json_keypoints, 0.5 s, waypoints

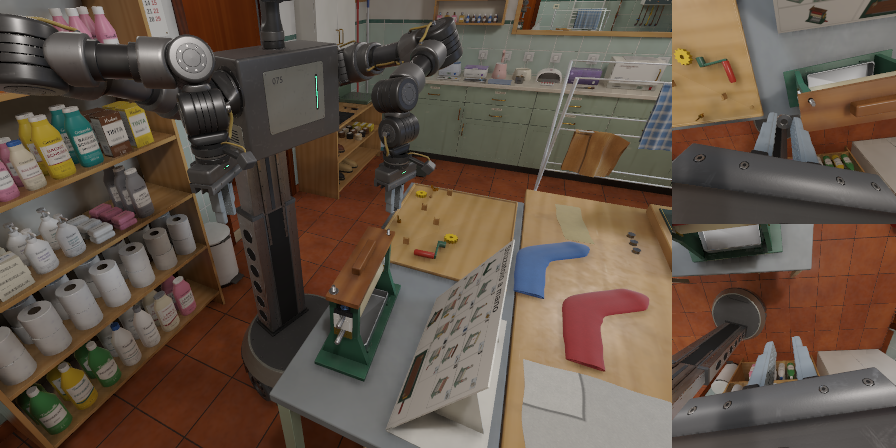R 349 -391 1230, 0 0 -100, 48 -88 0, 24. L 484 13 1123, 0 1 -100, -6 -100 -1, 21. Base. Camera 958 -676 1614, -59 59 -55, 72 70 -3
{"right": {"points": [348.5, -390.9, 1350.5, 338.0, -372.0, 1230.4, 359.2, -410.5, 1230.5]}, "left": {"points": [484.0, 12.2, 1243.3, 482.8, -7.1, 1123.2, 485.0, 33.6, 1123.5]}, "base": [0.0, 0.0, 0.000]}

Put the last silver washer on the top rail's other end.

{"right": {"points": [348.7, -390.8, 1350.4, 338.1, -371.8, 1230.4, 359.2, -410.3, 1230.5]}, "left": {"points": [504.0, -30.4, 1243.0, 502.5, -45.6, 1122.9, 507.1, -14.8, 1123.0]}}
